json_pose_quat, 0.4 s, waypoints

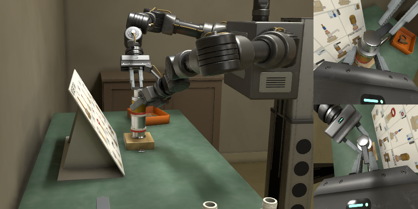R 523 58 1031, -4 61 -79, 100 7 0, 19. L 517 113 968, 55 -61 -57, -74 -67 0, 50. Base. Camera 591 1472 1281, -10 -97 -22, -100 10 1
{"right": {"position": [0.523, 0.058, 1.031], "rotation": [0.237, -0.644, -0.693, -0.222], "gripper": 0.019}, "left": {"position": [0.517, 0.113, 0.968], "rotation": [0.186, 0.811, -0.360, 0.422], "gripper": 0.050}, "base": [0.000, 0.000, 0.000]}

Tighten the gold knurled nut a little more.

{"left": {"position": [0.518, 0.114, 0.968], "rotation": [0.213, 0.787, -0.411, 0.409], "gripper": 0.039}}
